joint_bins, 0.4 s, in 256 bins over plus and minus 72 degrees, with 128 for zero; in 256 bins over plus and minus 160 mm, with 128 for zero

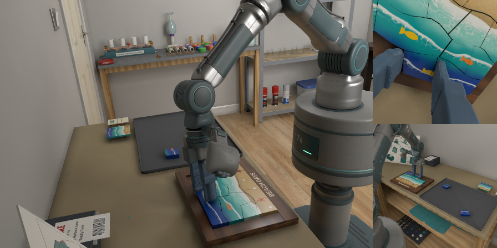R joints -20 50 78 14 51 3, 643 274 42, -3 18 -98, -14 97 19, 46. Torso joints 90. Base. Camera 856 878 515, -25 -88 -40, -95 30 -8

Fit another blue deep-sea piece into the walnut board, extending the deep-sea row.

132 121 137 129 125 130 114 128 128 128 128
